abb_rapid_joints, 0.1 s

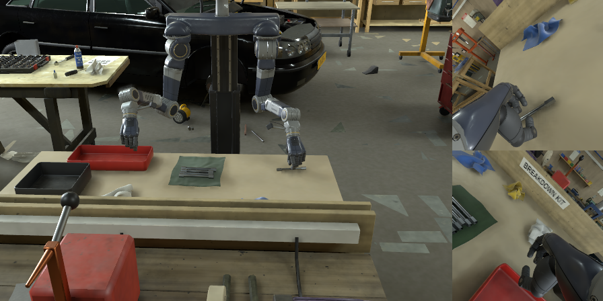R joints 67 16 -37 101 32 -83 -33, 448 -358 932, 0 0 -100, 99 17 0, 9, tips 18 30 106, 18 64 107, 6 43 74, -10 41 65, -22 39 59. L joints 2 -9 22 102 13 -58 -16, 403 323 832, 0 0 -100, -98 -17 0, 12, tips 17 -28 106, 17 -67 108, 6 -44 74, -10 -40 66, -21 -39 60. Torso joints 674. Base. Camera 2168 138 1744, -90 -5 -43, -5 100 -1
T_ROB_R: MoveAbsJ [66.9,16.1,-37.4,101.0,31.8,-82.7,-33.0], vmax, fine, tool0;
T_ROB_R: g_MoveTo 9.1;
T_ROB_R: Set_thumb [17.7,29.6,106.4];
T_ROB_R: Set_index [18.2,64.0,107.4];
T_ROB_R: Set_middle [6.4,43.4,73.8];
T_ROB_R: Set_ring [-9.9,40.7,65.4];
T_ROB_R: Set_little [-21.7,39.2,59.3];
T_ROB_L: MoveAbsJ [2.3,-9.3,21.9,102.2,13.3,-57.7,-16.2], vmax, fine, tool0;
T_ROB_L: g_MoveTo 12.4;
T_ROB_L: Set_thumb [17.2,-27.8,106.1];
T_ROB_L: Set_index [17.2,-66.7,107.8];
T_ROB_L: Set_middle [6.4,-43.7,73.9];
T_ROB_L: Set_ring [-9.8,-39.9,66.1];
T_ROB_L: Set_little [-21.2,-38.9,59.5];
Set_torso [673.7];
Set_base [0.0,0.0,0.0];

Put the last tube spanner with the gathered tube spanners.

T_ROB_R: g_MoveTo 9.0;
T_ROB_R: Set_thumb [17.6,30.3,106.1];
T_ROB_R: Set_index [18.2,63.2,107.4];
T_ROB_R: Set_middle [6.4,43.4,73.9];
T_ROB_R: Set_ring [-9.9,40.8,65.3];
T_ROB_R: Set_little [-21.2,39.2,58.7];
T_ROB_L: MoveAbsJ [2.3,-9.6,22.0,100.9,14.0,-56.3,-17.3], vmax, fine, tool0;
T_ROB_L: g_MoveTo 12.2;
T_ROB_L: Set_thumb [17.1,-27.7,106.2];
T_ROB_L: Set_index [17.0,-66.7,107.7];
T_ROB_L: Set_middle [6.4,-43.8,73.8];
T_ROB_L: Set_ring [-9.9,-40.2,65.4];
T_ROB_L: Set_little [-20.9,-38.9,59.5];
Set_base [0.0,0.2,0.0];
